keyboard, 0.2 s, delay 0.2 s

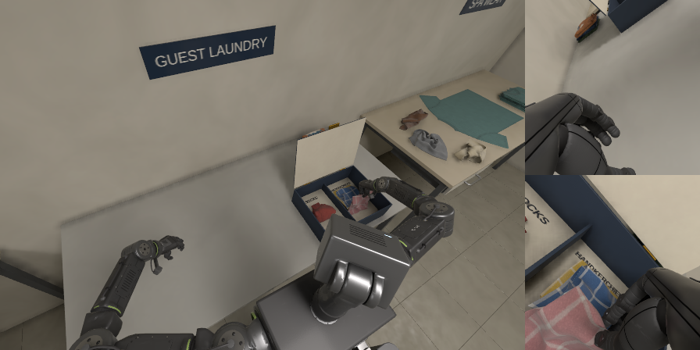R 569 999 717, 13 99 -4, -43 9 90, 0, tips 13 28 105, 17 41 105, 3 40 106, -10 38 102, -23 40 92. L -303 953 369, 0 100 1, -61 1 -79, 34, tips 13 -16 105, 18 -63 105, 3 -62 105, -11 -63 102, -23 -65 92. Base. Camera 1116, 4 77 64, 100 -5 0

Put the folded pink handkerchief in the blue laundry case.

R> a3 f3 w6 x1
